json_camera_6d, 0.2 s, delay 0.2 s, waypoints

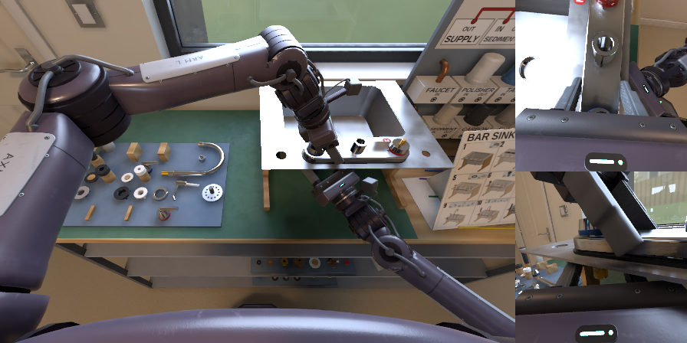R 139 -38 583, -56 -76 33, 82 -46 35, 54. L 192 -55 547, 57 49 66, 1 80 -60, 57. Base. Head 0 53. Camera 646, 0 -60 -80
{"right": {"position": [0.139, -0.038, 0.583], "rotation": [0.113, -0.461, -0.880, 0.820, -0.457, 0.345], "gripper": 0.054}, "left": {"position": [0.192, -0.055, 0.547], "rotation": [0.819, -0.349, -0.456, 0.007, 0.800, -0.600], "gripper": 0.057}, "base": [0.000, 0.000, 0.000], "head": [0.001, 0.925]}

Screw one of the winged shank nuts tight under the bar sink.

{"right": {"position": [0.141, -0.039, 0.584], "rotation": [0.071, -0.442, -0.894, 0.939, -0.272, 0.209], "gripper": 0.054}, "left": {"position": [0.192, -0.054, 0.548], "rotation": [0.820, -0.350, -0.454, 0.009, 0.800, -0.600], "gripper": 0.047}, "base": [0.000, -0.001, 0.000], "head": [0.004, 0.914]}
